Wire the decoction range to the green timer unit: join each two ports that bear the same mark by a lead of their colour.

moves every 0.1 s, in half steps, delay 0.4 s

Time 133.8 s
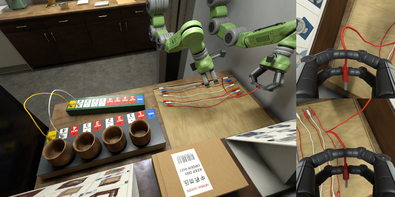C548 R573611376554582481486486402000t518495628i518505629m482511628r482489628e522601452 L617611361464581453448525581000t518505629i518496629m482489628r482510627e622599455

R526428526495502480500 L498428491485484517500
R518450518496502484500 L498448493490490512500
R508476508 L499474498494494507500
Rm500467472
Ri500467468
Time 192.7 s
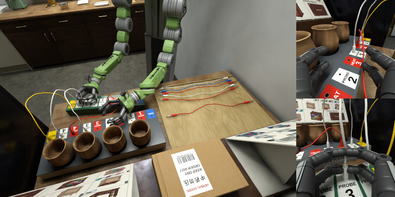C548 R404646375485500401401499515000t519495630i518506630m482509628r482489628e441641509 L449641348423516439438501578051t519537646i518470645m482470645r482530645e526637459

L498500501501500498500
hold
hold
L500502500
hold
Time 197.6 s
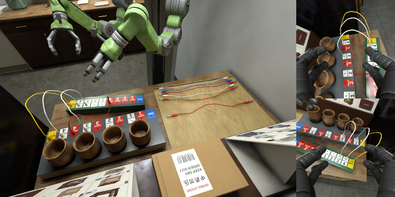C548 R408585400521562425413477456076t519454647i518546646m482546646r482453647e432598492 L453585360429562466479527594075t519546646i518454647m482454647r482546647e526597435

B497504512
B496507520
B492514538
B487520554
B485524562
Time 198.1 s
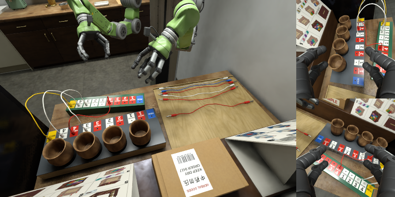C548 R440585390531563429420476444076t519454647i518546646m482546646r482453647e445598485 L490585358435562456465526590075t519546646i518454647m482454647r482546647e546597441

B484524562
B486521553
B490514538
B496507519
B498504512
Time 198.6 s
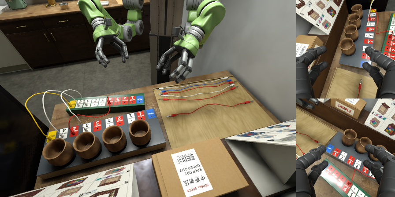C548 R474585381543563435431477432076t519454647i518546646m482546646r482453647e466598476 L529585357443562446450526583075t519546646i518454647m482454647r482546647e574598451

B498509522
B495516541
B493523556
B491527563
B492527561
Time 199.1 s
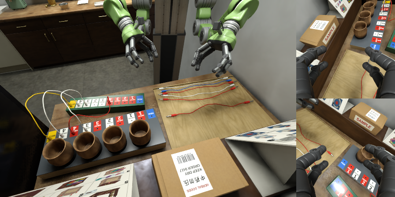C548 R495585378550562440438477425076t519454647i518546646m482546646r482453647e478598472 L552585361449562440442527577075t519546646i518454647m482454647r482546647e587597457

B493522551
B495515536
B497506517
hold
hold
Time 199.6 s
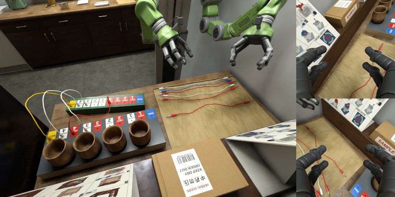C548 R543585378561563451455476414076t519454647i518546646m482546646r482453647e505598465 L603585372462562431427526564075t519546646i518454647m482454647r482546647e615598473

hold
hold
hold
hold
hold
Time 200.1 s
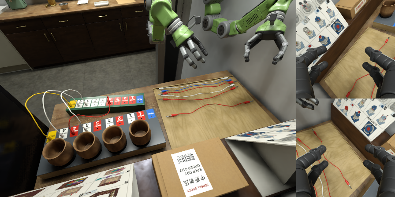C548 R549585378563562454459477412076t519454647i518546646m482546646r482453647e508598464 L609585375465562430425527560075t519546646i518454647m482454647r482546647e618597476

hold
hold
hold
R499512502501498504500t500504497i500495496m500495496r500504498 L503512505503502497500t500495496i500505496m500505496r500495496
R498530499503494511500t500509491i500489488m500489488r500510490 L509530507507506491500t500490490i500511488m500511488r500489488
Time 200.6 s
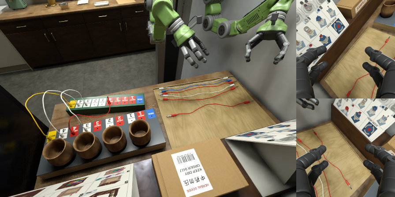C548 R551585379563563454459477412076t519454647i518546646m482546646r482453647e509598464 L611585376465562430425526560075t519546646i518454647m482454647r482546647e618597476

R493554494505490518500t500511487i500487485m500487485r500512486 L514554508512512487500t500488486i500513485m500513485r500487485
R488572490508486523500t500512488i500489489m500489489r500511487 L518574509518514482500t500489489i500511489m500511489r500489489
R482586489509486527500t500509493i500490495m500489495r500510493 L520586512521516479500t500492494i500510495m500510495r500490495
R479590488510484532500t500505497i500490499m500490499r500510497 L523590513523518477500i500510498m500510498r500490498
R477588487510484532500t500502499i500489500m500489500r500509499 L529586516524518475500t500498499i500511499m500511499r500489499
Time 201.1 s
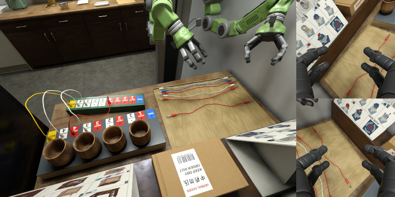C548 R550590378561566457463476410059t519461640i518537639m482537639r482462641e509598464 L611589376466566433428528563058t519538639i518463639m482463639r482536639e618598476

R475584487510484532500t500504499i500494499m500494499 L532584517524518475500t500496499i500506499m500506499r500494499
R470580487510484532500t500505499i500494499m500494499r500506499 L536580519524520475500t500494500i500505500m500505500r500495500
R468576487510484532500t500508500r500506500 L539578517524520475500t500494500i500503500m500503500
R465574486510484532500t500505500m500498500 L543574518524518475500t500496500
R463572483508482531500t500504500e510510465 L543572516522518475500t500496500e503496488
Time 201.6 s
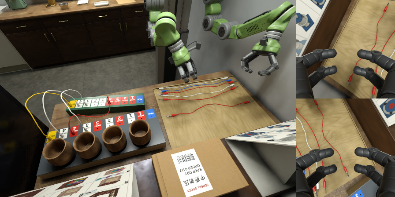C548 R545613374547584471482477404033t519472631i518521631m482521631r482477631e511599459 L618613380472583452444526579032t519528631i518479631m482479631r482521631e619600474

R462568481508482529500t500504500 L547568517522518475500t500498500
R460564480508484531500t500502499i500495498m500495498r500505497 L549564518524518475500t500497498i500506497m500506497r500494497
R460556480508486531500t500501500i500500501m500499500r500500499 L550556516521516477500t500498500i500501500m500501500r500499500
R461550483509486527500t500501500m500501500r500499500 L546550515519516478500t500497499i500504498m500504498r500496498
R470536487507490521500m500502501 L536536512515512483500t500499501i500497502m500497502r500503502
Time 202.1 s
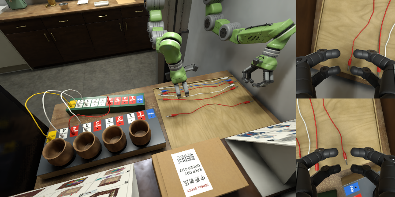C548 R535634370525596485504483401020t519481630i518517630m482517630r482483631e513600451 L629634384485596475464518592020t519520631i518483631m482483631r482517631e620599470

R479522492502494515500i500501500 L523522508510508488500r500502501
R488510499500496508500 L511510505504504493500i500497501m500497501
Li500499500m500499500
hold
L499498504
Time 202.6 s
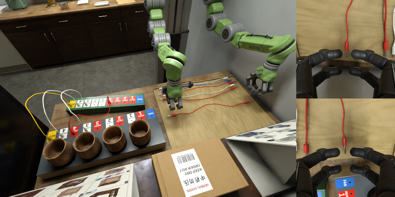C548 R526647365503600494518494402017t519483630i518516631m482516630r482484630e515599445 L641647388499600493480507598015t519517630i518485630m482485630r482515630e621599466

hold
hold
R501498502
R503498503 L501500504
hold
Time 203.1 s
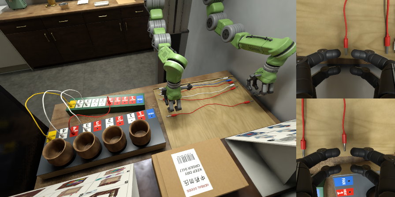C548 R525648365501600494519494402017t519483630i518516631m482516630r482484630e515599444 L642648388502600494481506598017t519517631i518483630m482483631r482516630e621599466

hold
R499498502
hold
R505506504 L494506500502500501500
R517522507502500501500 L484522498504498501500
R533544509506500502500 L473542494504498501500
R547562511508500502500 L461560489506496502500
R545568511506500502500 L463568490506496502500
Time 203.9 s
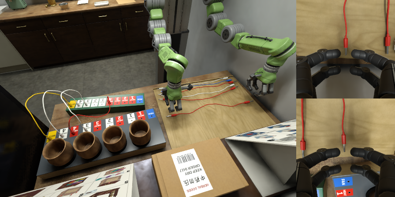C548 R525648365501600494519494402017t519483630i518516631m482516630r482484630e515599444 L642648388502600494481506598017t519517631i518483630m482483631r482516630e621599466

R535562508504500501500 L474562490504498501500
R519550507 L486552498
R507538506 L493538502
R499526504 L496526505499500502500
R499516504 L499514504
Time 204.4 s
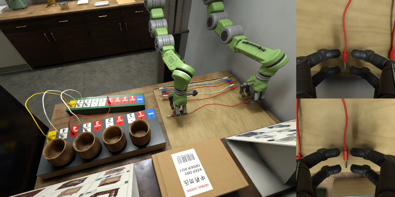C548 R534662366500600499519499402017t519483630i518516631m482516630r482484630e520602443 L635662386500600500478500598017t519517631i518483630m482483631r482516630e618601462

R499508504 L499508502
hold
hold
Rt500503500i500498500m500497500r500502500 Lt500497500i500503500m500502500r500497500
Rt500505500i500495500m500495500r500505500 Lt500495500i500505500m500505500r500495500
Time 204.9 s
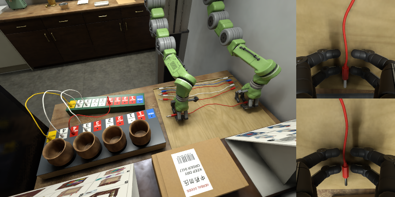C548 R536670367500600500519500402017t519483630i518516630m482516630r482484630e521604443 L634670385499600500478500598017t519517631i518483630m482483630r482516630e618602461

Lt500495500
Rt500504500i500495500m500495500r500505500 Lt500496500i500505500m500505500r500495500
Ri500495500m500501500r500499500 Lt500497500i500505500m500500501r500501500
R499502504t500503500i500495500m500501500r500499500 Lt500497500i500505500m500499500
Rt500503500i500495500 Lt500497500i500505500r500501500
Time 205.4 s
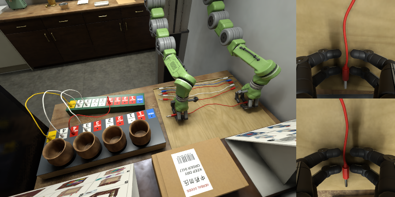C548 R536670367500600500519500402011t519487630i518514630m482514630r482486630e521604443 L634670385499600500478500598011t519513630i518486630m482486630r482514630e618602461

Rt500504500i500495500 Lt500496500i500505500
Ri500495500 Lt500496500i500505500
Rt500504500i500494500 Lt500496500i500506500
Rt500504500 Lt500500499i500502499
Rt500500499i500498499m500499500 Lt500490492i500516488m500515491r500484491
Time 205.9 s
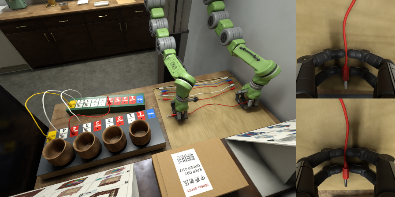C548 R536670367500600499519499402001t519491631i518508631m482514631r482486630e521604443 L634670385499600500478500598001t519509631i518492631m482486630r482514631e618602461

Rt500510492i500483488m500484491r500516491 Lt500481484i500528475m500528479r500472479
Rt500519484i500471475m500472479r500528479 Lt500475477i500534464m500534469r500466469
R499500504t500525477i500465463m500466468r500534468 L498498506t500476479i500534466m500533471r500468471
R498494506t500524479i500466465m500467470r500533471 L499492504t499478481i500532469r500468473
R499484504t500522481i500468468m500467471r500532473 L499484504t499479483m500532473
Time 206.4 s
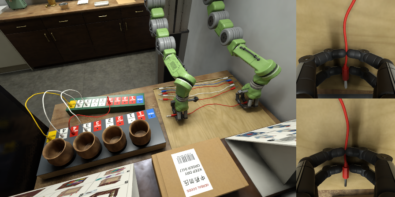C548 R536670367500600499519499402000t519492631i518507632m482513631r482486630e521604443 L634670385499600500478500598000t519508630i518494630m482488629r482511629e618602461

R499470504t499521482m500468472 L499468504i500531470
R501454504 L499454504t500478482
R506440508499502496500 L495440503498498501500t500478480i500533467
R517430515498504491500e498490506 L487432501492494506500
R532428528497508482500e501494504 L476426495486488513500t501478481e501510511
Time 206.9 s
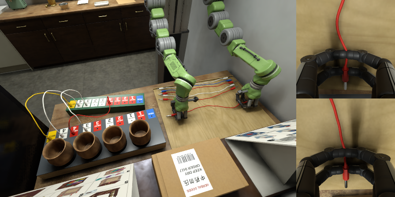C548 R536669367500600500519500402000t519496628i518504629m482511628r482489628e521603443 L634669385499600500478500598000t518505629i518495629m482489628r482511628e618601461

R547426538494510476500e496502530 L469426491481484517500e501516502
R554424544494512469500 L465426490478482521500
R558418545495514467500 L465420486473480522500t500478480
R556418545495514467500 L465418486473480522500
R556414543495512467500 L467414484475480524500t499478481
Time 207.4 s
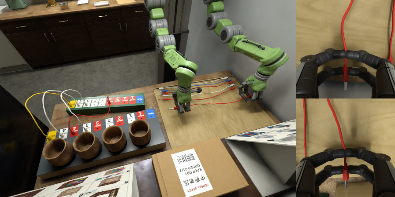C548 R541653370509600497515496401000t518496628i518504629m482511628r482489628e520602448 L630653384494600492472506596000t518505629i518495630m482489628r482511628e618602464

R555410540495512465500 L471410484475480524500
R552408537495512465500 L475408485475480522500
R548404536493512467500 L479404486475480522500
R546402536493512467500e498496522 L483402487475480522500
R544400537495512467500e499496518 L486400490475480522500
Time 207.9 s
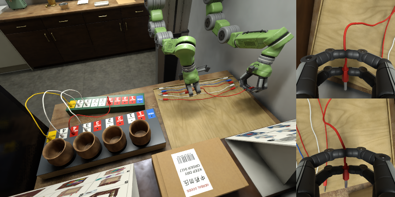C548 R556631381535593488501487401000t518496628i518504629m482511628r482489628e519601459 L621631379479592467453520586000t518505629i518495630m482489628r482511628e618602470

R540400534494512469500 L490398491474482520500
R534398533494512469500 L492398492476482520500
R531404531494510471500 L496404493478484519500
R522422525496508478500 L497422495481486515500
R514446516498506485500 L497446497487490511500
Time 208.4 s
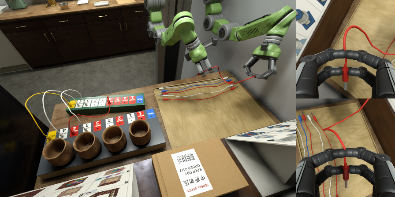C548 R569605390558578477485483403000t518496628i518504629m482511628r482489628e518600466 L616605374471577443434527570000t518505629i518495630m482489628r482511628e619599472

R508472508498504491500 L498472499492496506500
hold
hold
hold
hold
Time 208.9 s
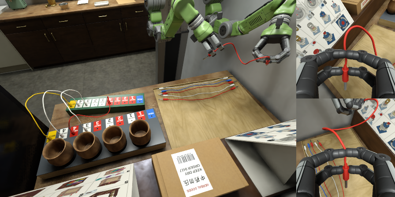C548 R576585395570565469474483405000t518496628i518504629m482511628r482489628e518597469 L615585371469562428423527557000t518505629i518495630m482489628r482511628e619596473

hold
R497498503
R497498503 L497498503
hold
R499498504
hold
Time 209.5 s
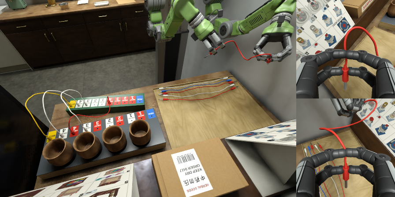C548 R576585395570564469474483405000t518496628i518504629m482511628r482489628e518597470 L615585371469562428423528557000t518505629i518495630m482489628r482511628e619597473

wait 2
B500500496
B502499484
B504499467
B506498450
B508497439
B509496433
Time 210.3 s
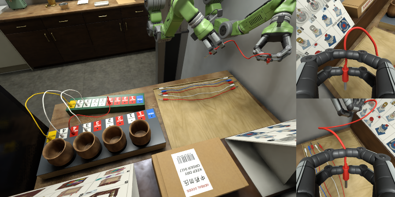C548 R575585395570564468473483405000t518496628i518504629m482511628r482489628e516597470 L614585371468562428423527558000t518505629i518495630m482489628r482511628e618597472

B509496431
B507497435
B506497445
B505498459
L505496505 B503499477
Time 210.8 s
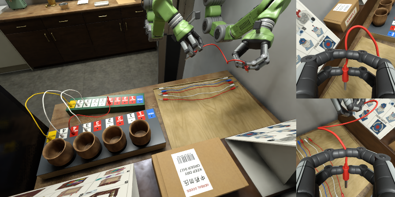C548 R544585389562564455455483413000t518496628i518504629m482511628r482489628e501597475 L577585358454562436436527572000t518505629i518495630m482489628r482511628e601597455

B501500489
B502500485
B504500470
B506500452
B508500440
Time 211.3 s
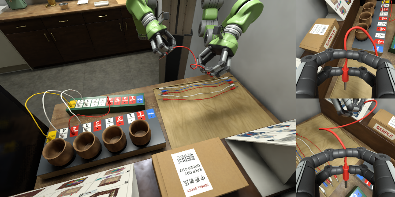C548 R520585390555564446442483421000t518496628i518504629m482511628r482489628e492597480 L548585354445562444448528581000t518505629i518495630m482489628r482511628e588597447

B509500432
B509500431
B509500434
B508500443
B506500456
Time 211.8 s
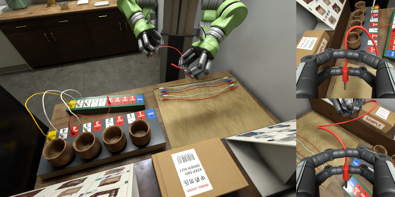C548 R499585393546564438430483430000t518496628i518504629m482511628r482489628e483597487 L521585353437562453461527588000t518505629i518495630m482489628r482511628e572597438

B503500473
B501500488
B501500487
B503501474
B506502455
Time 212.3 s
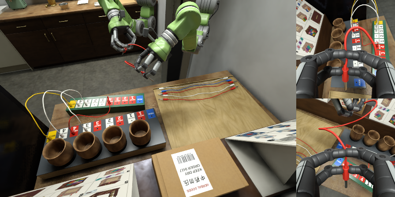C548 R469585403532564430418483446000t518496628i518504629m482511628r482489628e474597497 L483585359429562466479528594000t518505629i518495630m482489628r482511628e553597432

B508503442
B509503433
B509503431
B508502433
B507502440
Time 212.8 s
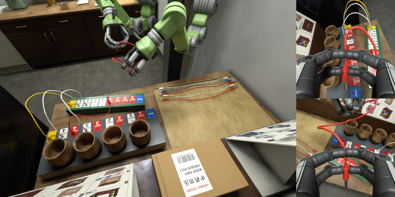C548 R458585409525564427413482455000t518496628i518504629m482511628r482489628e471597504 L467585364426561474489528595000t518505629i518495630m482489628r482511628e541597430

B506502452
B504502467
B501501485
hold
hold
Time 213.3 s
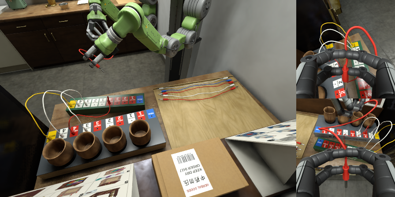C548 R430585430508564423404483476000t518496628i518504629m482511628r482489628e466597518 L428585384422562492512528595000t518505629i518495630m482489628r482511628e518597430

hold
hold
hold
hold
hold
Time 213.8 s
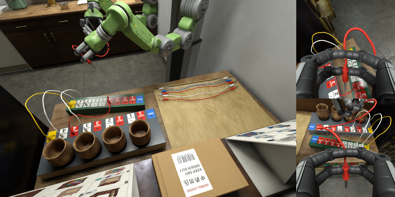C548 R427585434504564423404483480000t518496628i518504629m482511628r482489628e466597519 L423585388421562495515528595000t518505629i518495630m482489628r482511628e515597430

hold
R510502494498500499500 L510502494499498502500
R516508482496502499500 L517508484501496504500
R526518466494504498500 L527516470502494507500
R534524452490504497500 L537524458504492509500
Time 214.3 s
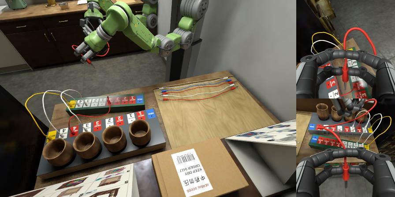C548 R426585434504564423404483480000t518496628i518504629m482511628r482489628e466597519 L423585388421562495515528595000t518505629i518495630m482489628r482511628e515597430

R545532438488506497500 L547532445505490512500
R551534429487508496500 L551536436504488514500
R554538426485508496500 L556538433504488514500
R554538426485508496500 L558538433504488514500
R552540427485508496500 L559538431504486514500
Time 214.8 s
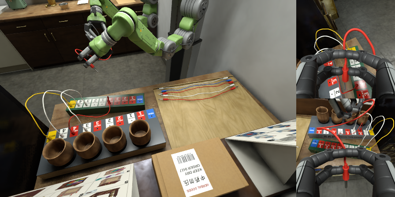C548 R432589425504560420403484483000t518496628i518504629m482511628r482489628e470603517 L429589381418557492509526596000t518505629i518495630m482489628r482511628e522603429

R549538429483508495500 L556540433504486516500
R545542438481508495500 L550544439506484516500
R537548448481510495500 L543548452505484518500
R526556466477512493500 L530554467507482521500
R516562480475512493500 L518560480508480523500
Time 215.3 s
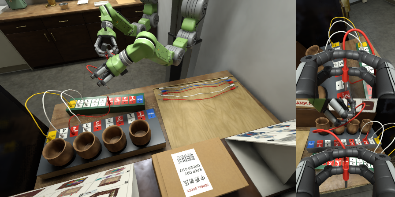C548 R445599405500550413401486492000t518496628i518504629m482511628r482489628e479613514 L443599362413547485495522597000t518505629i518495630m482489628r482511628e533612426

R508568494473512492500 L508564492508476525500
R501570502473512492500 L502568499508476525500
R496568505473512492500 L498566499508478525500
R496560499474512495500 L489560495506480524500
R495546488478510496500 L472548490503484519500
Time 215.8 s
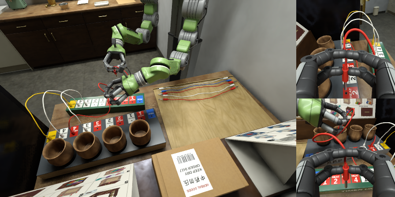C548 R453613393494533406400491504000t518496628i518504629m482511628r482489628e486624519 L452613350409532473476513596000t518505629i518495630m482489628r482511628e541624433

R494534477482506497500 L454536487501490517500
R491520466485504500500 L435520482498494514500
R491512458489502501500 L422512480495498511500
R493506459491500502500 L424504481494500507500
R495504467491500502500 L435502486496500505500
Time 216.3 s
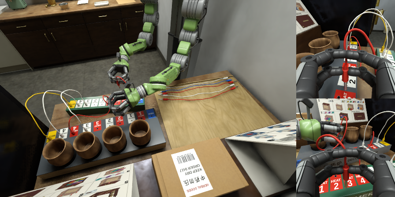C548 R452628392486513402401499514000t518496628i518504629m482511628r482489628e489633523 L448628348410516459459502591000t518505629i518495630m482489628r482511628e541631439

R498502479493500502500 L455498491496500505500
R499498487 L470496496
R501498496 L487496501
hold
L501498504
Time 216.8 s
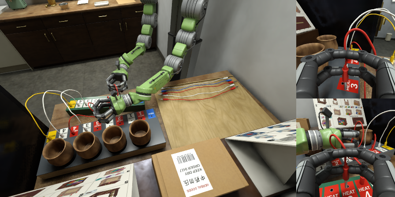C548 R449631381485504401401499515000t518496628i518504629m482511628r482489628e486633515 L430631342410507457457501590000t518505629i518495630m482489628r482511628e531628432

hold
hold
hold
L499498504
R499496504 L497496503
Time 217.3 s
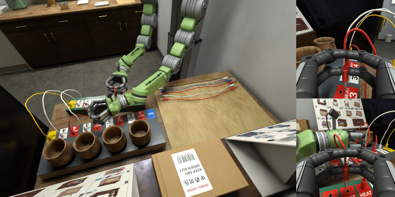C548 R449631380485503401401499515000t518496628i518504629m482511628r482489628e486633514 L427631342410506457457501590000t518505629i518495630m482489628r482511628e530627431

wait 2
R501498502
hold
R500504500 L501504498
R498516493498500499500 L497516489499498502500
R494524490 L497524482
R494524492 L496526484
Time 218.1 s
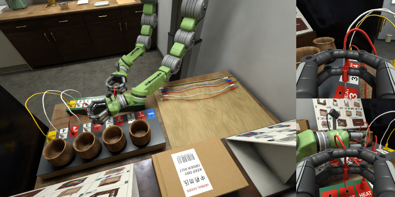C548 R449631380485503401401499515000t518496628i518504629m482511628r482489628e486633514 L427631342410506457457501590000t518505629i518495630m482489628r482511628e530627431

R497518497 L498520491
R500512500 L500512500
R501508502 L501506504
R503506505 L501506504
R501510504 L501508502
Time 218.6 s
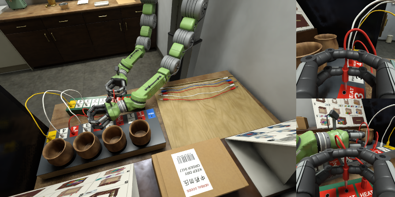C548 R448637377485503401401499515000t518496628i518504629m482511628r482489628e485635512 L426637338410506457457501590000t518505629i518495630m482489628r482511628e528626427

R501512502 L501512502
R499512502 L503512503501500498500
R501508502 L505508505503500497500
R501504502 L505504505
R501500502 L503500505501500498500
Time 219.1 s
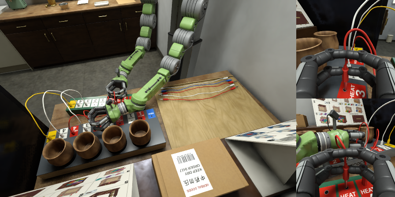C548 R448640377485502401401499515000t518496628i518504629m482511628r482489628e485636512 L426640338410506457457501590000t518505629i518495630m482489628r482511628e528626427

hold
hold
R501508502 L501510502
R501518502 L501518504
R501526502 L501526504501500498500
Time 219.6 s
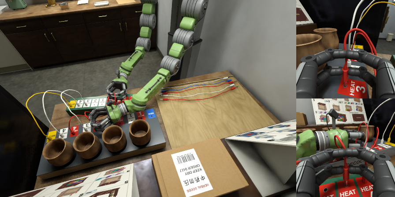C548 R448641377485502401401499515000t518496628i518504629m482511628r482489628e485636512 L426641338410508457457501590000t518505629i518495630m482489628r482511628e528626427

R501534502 L501534502503500497500
R500532500 L500532500
R502542501r500532474 L499540502503500497500
R502546501 L499546502
R501536498500500500500 L500542500502500501500
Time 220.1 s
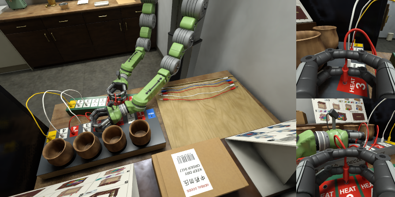C548 R448643377485501401401499515000t518496628i518504629m482511628r482489627e485637511 L426644338410508457457501590000t518505629i518495630m482489628r482511628e527626427

R500532500500500500500m500468474 L499532502499500504500m500533473
R500532500501500498500 L499532502499500504500
R500532500501500498500
hold
L500532500504500499500
